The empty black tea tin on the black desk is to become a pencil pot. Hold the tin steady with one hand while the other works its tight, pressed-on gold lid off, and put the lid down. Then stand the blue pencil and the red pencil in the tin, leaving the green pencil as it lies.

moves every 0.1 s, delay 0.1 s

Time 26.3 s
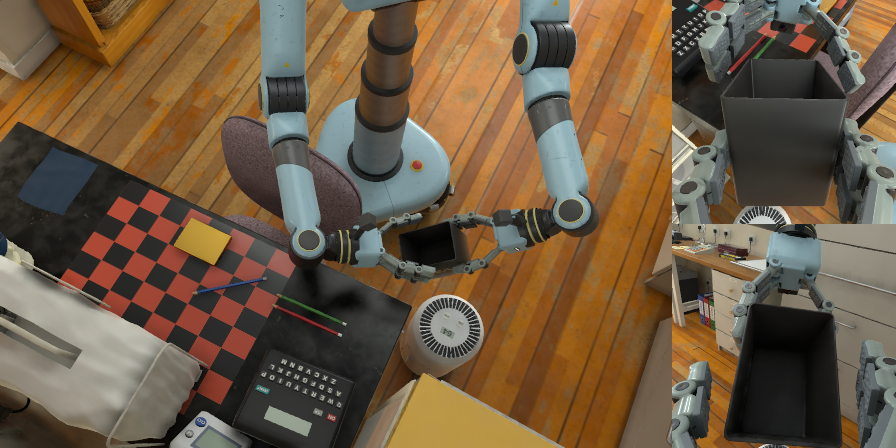C568 R542740338599512508510480402103e471726412 L554745338419558494493500600077e594700420

R499500501500500500460
R499500500500500500460
R500500500500500500460
R500499500500500500460
R500499501500500500460
R500499501500500500490
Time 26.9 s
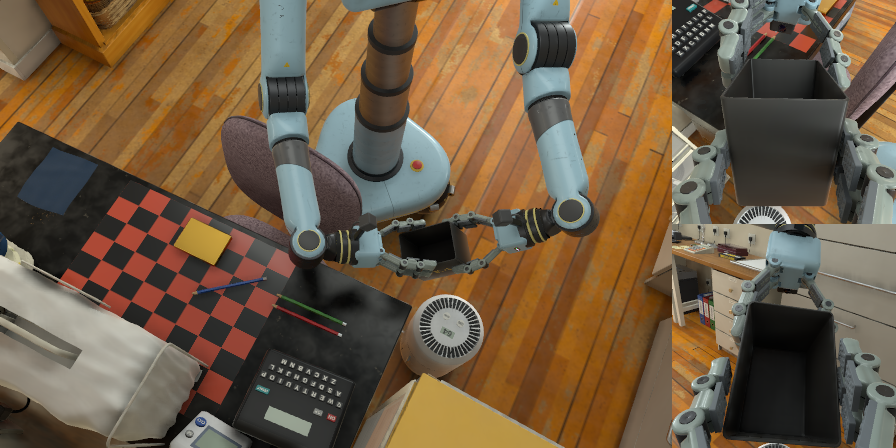C568 R542740338599512507510480402079e471726412 L554745338419558494493500600077e594700420

R500500502500500500490
R500500501500500500490
hold
R500499501
hold
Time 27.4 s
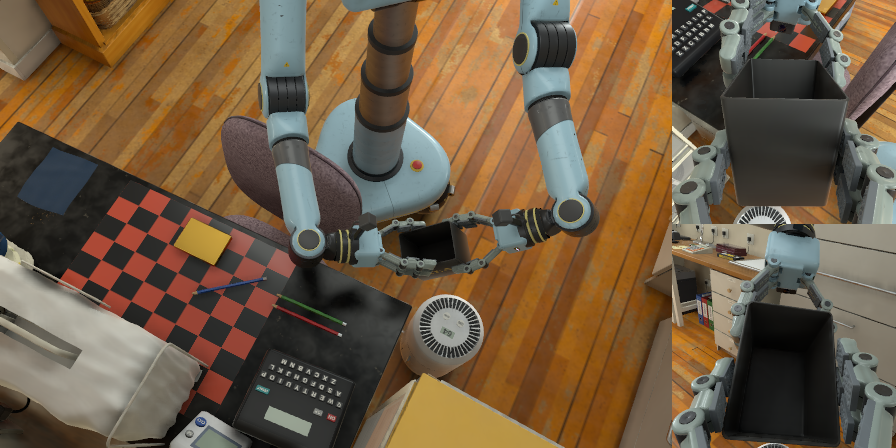C568 R542740338599512507509480402077e471726413 L554746338419558494493500600077e594700420

hold
L500500500500499501526
hold
L500500501500500500500
hold
